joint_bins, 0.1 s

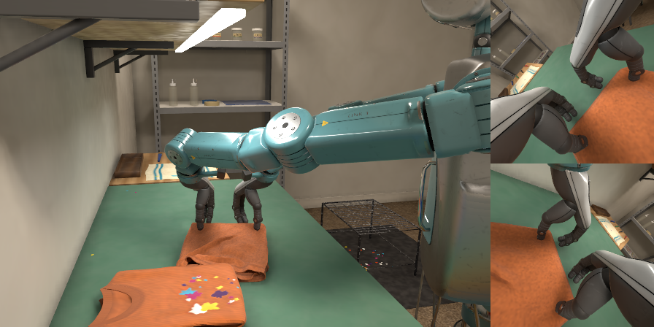R joints 85 -3 -92 70 47 -91 105, 552 34 31, -10 6 -99, 87 -49 -12, 48, tips 15 15 124, 21 78 125, 4 79 125. L joints 83 -2 -48 16 73 -70 -66, 656 83 31, -3 11 -99, -28 95 11, 40, tips 15 -19 125, 21 -74 126, 4 -75 125. Torso joints 255. Base. Camera 147 879 414, 43 -87 -24, -90 -44 0

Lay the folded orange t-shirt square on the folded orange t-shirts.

127 128 128 127 127 129 128 128 128 128 128 128 128 128 128 128 128 128 128 128 127 128 129 127 108 128 128 128 128 128 128 128 128 128 128 128 128 128
